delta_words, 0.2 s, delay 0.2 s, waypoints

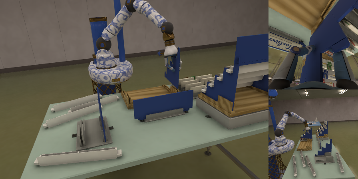R 223 309 1073, 13 97 -22, 96 -7 25, 18, tips 0 -1 141, 20 15 148, -20 13 148. Base. Camera 492, -2 36 93, 100 7 0

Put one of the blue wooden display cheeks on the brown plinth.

R left 1 down 11 away 9 ccw 2 close 14t500513490i492482493m508483493 B500501500
